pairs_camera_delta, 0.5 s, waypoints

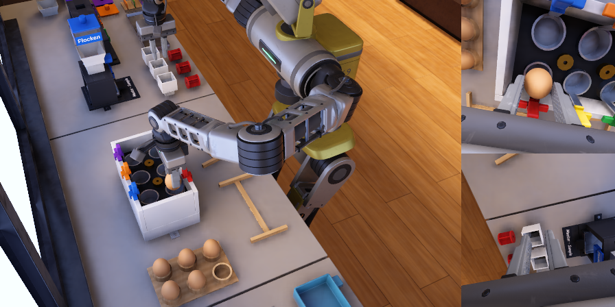R -227 -317 1504, 0 70 71, -91 29 -29, 22. L -152 60 1231, 0 70 71, -41 -65 64, 41. Base. Camera 1070, 0 -70 -71

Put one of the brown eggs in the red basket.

L: position x=+2 y=+13 z=+15 grip=-2 | base forward=+0 left=+0 turn_left=+0.0
